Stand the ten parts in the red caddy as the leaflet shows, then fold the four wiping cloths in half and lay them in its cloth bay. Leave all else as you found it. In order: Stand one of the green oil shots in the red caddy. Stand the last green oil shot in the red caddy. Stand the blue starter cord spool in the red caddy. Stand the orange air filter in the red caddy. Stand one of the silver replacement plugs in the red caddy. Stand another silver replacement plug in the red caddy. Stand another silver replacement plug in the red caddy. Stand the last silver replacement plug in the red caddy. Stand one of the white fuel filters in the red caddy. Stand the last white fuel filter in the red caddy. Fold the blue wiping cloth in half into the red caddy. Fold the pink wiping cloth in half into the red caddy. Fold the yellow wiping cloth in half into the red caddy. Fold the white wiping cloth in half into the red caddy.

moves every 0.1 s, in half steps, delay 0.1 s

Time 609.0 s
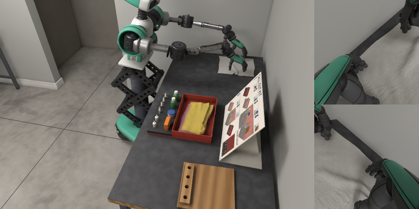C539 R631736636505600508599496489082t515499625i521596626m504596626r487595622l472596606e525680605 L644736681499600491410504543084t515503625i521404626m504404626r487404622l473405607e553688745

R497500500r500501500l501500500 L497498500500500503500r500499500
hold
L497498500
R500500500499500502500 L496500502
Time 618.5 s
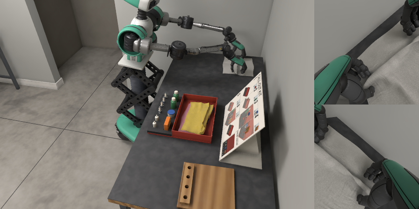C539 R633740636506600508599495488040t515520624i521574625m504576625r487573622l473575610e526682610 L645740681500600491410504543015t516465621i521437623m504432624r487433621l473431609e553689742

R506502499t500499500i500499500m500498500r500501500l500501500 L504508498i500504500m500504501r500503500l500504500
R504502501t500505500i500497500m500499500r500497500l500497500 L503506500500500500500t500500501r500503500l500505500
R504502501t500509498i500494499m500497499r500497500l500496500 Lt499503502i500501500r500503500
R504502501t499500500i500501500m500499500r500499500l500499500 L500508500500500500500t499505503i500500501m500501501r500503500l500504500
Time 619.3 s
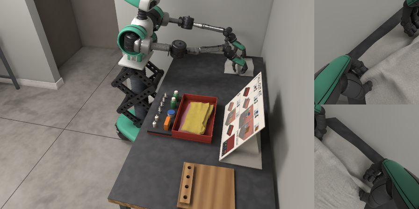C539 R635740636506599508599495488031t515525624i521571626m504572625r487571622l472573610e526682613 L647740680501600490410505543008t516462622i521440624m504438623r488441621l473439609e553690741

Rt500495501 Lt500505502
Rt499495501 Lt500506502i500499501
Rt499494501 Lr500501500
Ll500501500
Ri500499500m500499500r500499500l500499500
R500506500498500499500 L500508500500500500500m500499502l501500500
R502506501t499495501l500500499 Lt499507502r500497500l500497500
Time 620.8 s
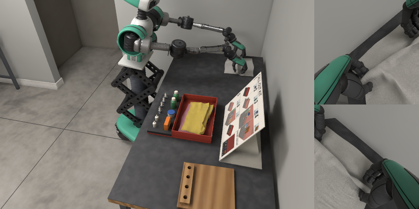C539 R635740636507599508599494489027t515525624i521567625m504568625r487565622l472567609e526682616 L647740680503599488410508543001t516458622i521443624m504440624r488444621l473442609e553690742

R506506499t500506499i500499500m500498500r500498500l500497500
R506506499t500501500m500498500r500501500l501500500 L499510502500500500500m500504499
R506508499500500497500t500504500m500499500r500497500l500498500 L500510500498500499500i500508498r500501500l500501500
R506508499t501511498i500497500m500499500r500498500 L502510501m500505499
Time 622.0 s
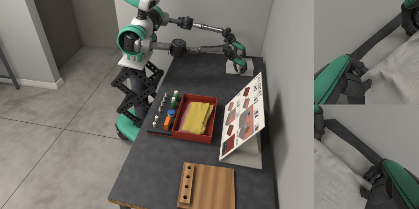C539 R636740636508599508599493489011t515534623i521560625m504562625r487560622l472562609e526682617 L647740680506599488410511543000t516457622i521443625m504442624r488446621l473444609e553691743

Rt500495501 Lt501486494m500505498r500501500
Rt499494501 Li499510496l500501500
Ri500499500r500499500l500499500
R503506500t499500500i500497499r500495500l500495500
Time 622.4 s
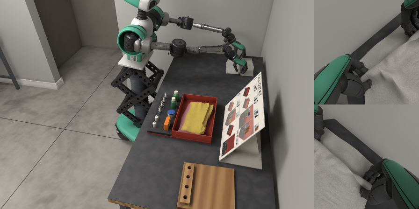C539 R636740636508599508599493488015t516533623i521563626m504564625r487564622l472565609e526682617 L647740680506599488410511543000t516458622i521443625m504442624r488447621l473445609e553691743

Rt500507498i500494498m500498499r500494500l500494500
R503506500498500499500t501514496i500491497m500496499
Rt502518494i500491497m500495498
Rt501514495
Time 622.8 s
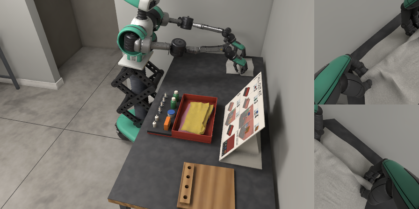C539 R637740636509599508599492489003t516540621i521556623m504561624r487558622l472560609e526682618 L647740680506599488410511543000t516458622i521443625m504442624r488447621l473445609e553691743

R503504500t501510496i499494498m500496499r500499500l500499500 Li499510497
R503502500501500498500t501510496
R503502500i499493498r500499500l500499500
Rt501510496m500498500r500499500l500499500 Lm500506499
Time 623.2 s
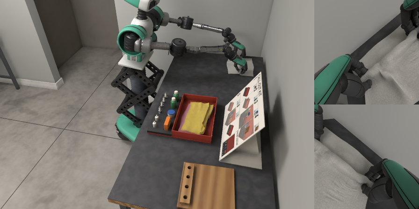C539 R637741636510599508599491489000t516543621i520557624m504558623r488556621l472559609e526682618 L647740680506599488410511543000t516458622i521443625m504442624r488447621l473445609e553691743

R503502500498500499500i500492498m500498500r500499500l500499500 Li500510496
Rt502511496l500498500
R503504500i500492497m500497499r500499500 Lt502485494r500501500
R503504500501500498500t502512495i500491497r500499500 Li499510496
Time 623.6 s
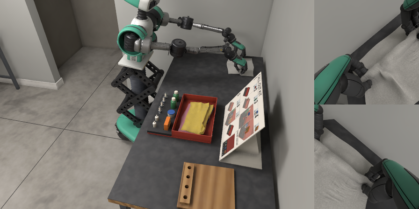C539 R637741636510599507599491489000t516543621i521556624m504557624r488555621l472557609e526682618 L647740680506599488410511543000t516458622i521444625m504442625r488447621l473445609e553691743

Rl501499500
Ri499491497r500499500
Rt501513495 Ll499501500
Rr500499500
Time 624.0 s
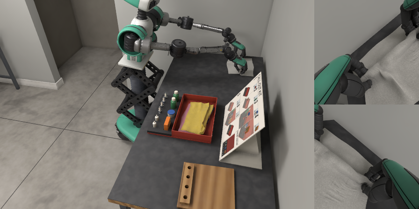C539 R637741636511599508599490489000t515543622i521556625m504557624r488555622l473556609e526683617 L647740680506599488410511543000t516458622i521443625m504442625r488448621l472446609e553691743

Rm500497499l500499500
hold
Rr500499500
Ri499490496
Rm501496499
Rr500499500
R503502500t502516493i500489496 Lt502482492i499512495m501507497
R503502500t503517493i500488496m500495499r500499500
R503500500m500495498 L500508503t502481491i500513495
R503496500r500499500l500499500 L499506502
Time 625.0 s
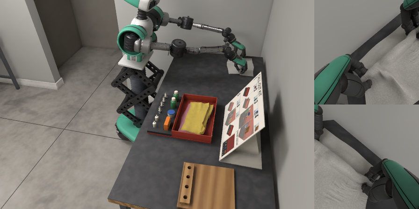C539 R637740636511599508599490489000t516543622i521556625m504556624r487553622l473555609e526682617 L647740680506599488410511543000t515458622i520443625m504442625r488448621l472446609e553691743

R501492498t502518492i499487495m500494498r500498500 L499502502
R500488500 L499498502
R500486500499500502500t502518492l500499500 L502492501
R499484502i498486495 L502486501502500501500
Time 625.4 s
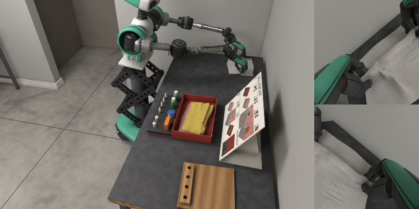C539 R638739636511599507599490489000t516544622i522556625m504555624r487551622l473554609e526682616 L647740680505599488410510543000t516457622i522443625m505443625r488448621l472446609e553690743

R499482502l500499500 L500482500
R498480499502500501500t502518492r500499500 L500478500500500503500
R496478499t503519492i499485494m501495498l500499500 L501476498
R496476499 L501476498
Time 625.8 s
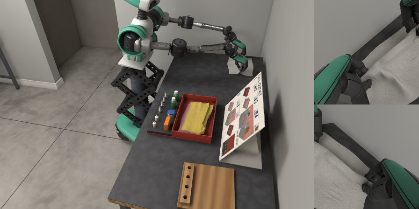C539 R637734636510599508599491489000t515544622i520556626m504555625r487551622l473553609e526680614 L648735680504599489410508543000t516457622i522443625m505443624r488448621l472446609e553688743

R496474499499498502500m501494498 L498476499
R494472501t503519491m500494497r500499500l500499500 L497472500502500501500
R494466501500500503500i500484494 L497466500
R493462500 L496460499
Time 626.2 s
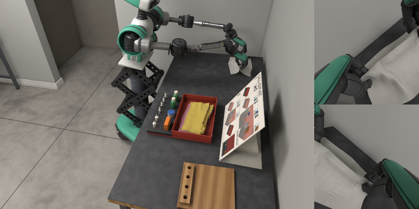C539 R637729636509599507599492490000t515544622i520556626m504555625r487550622l472552609e526678611 L647730680503599489410507543000t516457622i522443625m505443624r488448621l472446609e554686743

R490458500 L491456499500500503500
R488456496m501493497 L490456498
R488454499500500503500 L491456499
R488458499 L491458499502500501500
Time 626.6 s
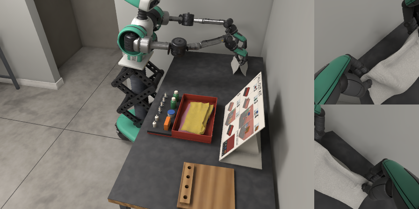C539 R635720635508599508599493489000t515544622i522556626m504555625r487550622l472552609e526674606 L646721680502599489410506543000t516457622i522443625m505443624r488448621l472446609e554683744

R490462500t503520491e499476484 L491460499
R491466499 L491466499500500503500
R491474499500500503500 L493474500e502482504
R494482498l500499500 L496482499
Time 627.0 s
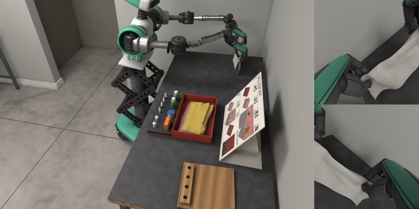C539 R633713636507599508599494489000t515545623i522556626m504555625r487550622l472552609e525670603 L644713679501599490410505543000t516457622i522443625m505443624r488448621l472446609e555680745

R498488499 L498488499
L498496499
hold
hold
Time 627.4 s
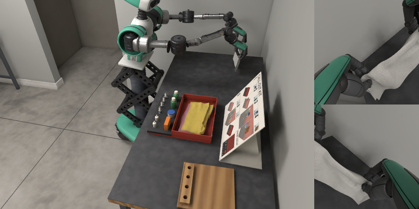C539 R632711635506600508599495489000t515545623i522556626m504555625r487550622l472551609e525669603 L644711679501599490410505543000t516457622i522443625m505444624r488448621l472446609e555679745

hold
hold
hold
hold
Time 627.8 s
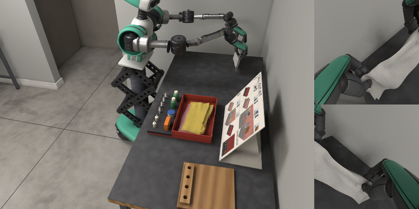C539 R632711635506600508599495489000t515545623i522556626m504555625r487550622l472551609e525669603 L644711679500599490410505543000t516457622i522443625m505443624r488448621l472446609e555679745

hold
hold
hold
hold
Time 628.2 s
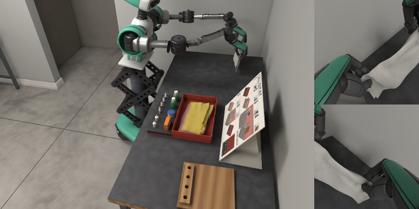C539 R632711635506600508599495489000t515545623i522556626m504555625r487550622l472551609e525669603 L644712679500599490410505543000t516457622i522443625m505444624r488448621l472446609e555679745

hold
hold
hold
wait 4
R496496499 L496496499
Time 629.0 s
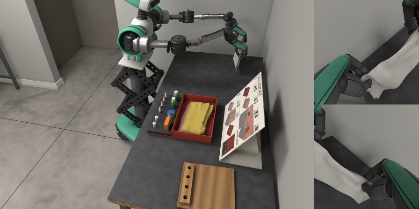C539 R632711635506600508599495489000t515545623i522556626m504555625r487550622l472551609e525669603 L644712679500599490410505543000t516457622i522443625m505444624r488448621l472446609e555679745

R491492499 L491490499502500501500
R483486496 L488482496
R479480495 L482476495
R474474492500500503500 L476472493
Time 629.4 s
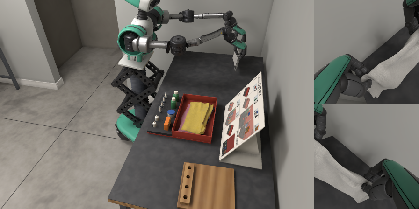C539 R629708635506599508599495489000t515545623i522556626m504555625r487550622l472551609e524669598 L641708679500600491410504543000t516457622i522443625m505444624r488448621l472446609e555678746

R469472493 L470470491
R464470492 L468468490
R462470491 L465466490
R462470488 L464466489
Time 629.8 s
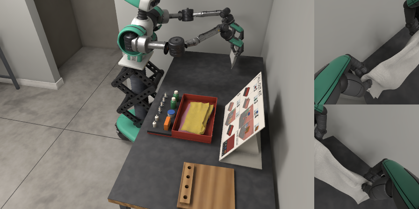C539 R622702633505600508599496489000t515545623i522556626m504555625r487550622l472551609e521667590 L635702677500600491410504543000t516457622i522443625m505444624r488448621l472446609e554676749

R461472490 L462468488
R461476490 L465474488500500503500
R462480488500498503500 L463480486
R460486484 L461484485
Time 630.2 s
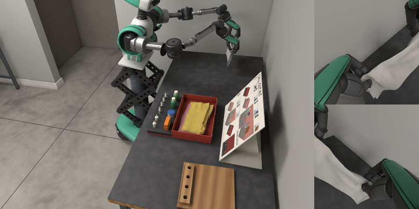C539 R614697630505600508599496489000t515545623i522556626m504555625r487550622l472551609e517665582 L627696674499600491410503543000t516457622i522443625m505444624r488448621l472446609e553675751

R457488482e474492460 L458488483
R452490481 L453488480
R447490478 L448490476e497492508
R444488475 L445488474
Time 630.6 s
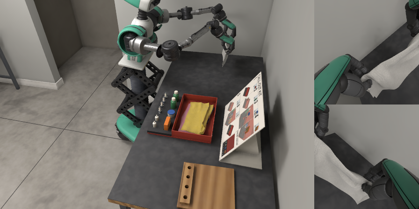C539 R604695626505600508599496490000t515545623i522556626m504555625r487550622l472551609e511664573 L617694670499600491410503542000t516457622i522443625m505444624r488448621l472446609e552674753

R441490473 L443490473
R442492472 L443492470
R445492471 L445492471
R447492475 L448492473
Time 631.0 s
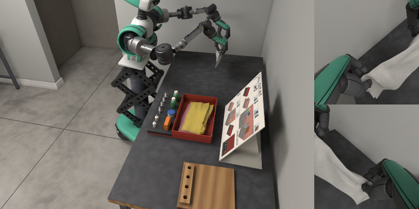C539 R592693620505600508599496490000t515545623i522556626m504555625r487550622l472551609e502665564 L605692664499600491410503542000t516457622i522443625m505444624r488448621l472446609e552674753

R450494477 L451494476
R456494479 L457494477
R464494482 L465494480
R475496487 L475496487
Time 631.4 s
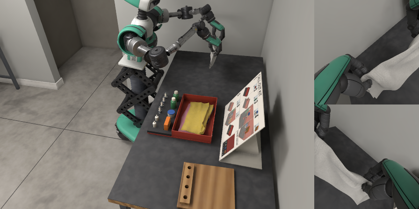C539 R582692616505600508599496490000t515545623i522556626m504555625r487550622l472551609e494665558 L596691659499600491410503543000t516457622i522443625m505444624r488448621l472446609e553674752

R484498491 L486498492
L494500498
R498500499 L498500499
hold
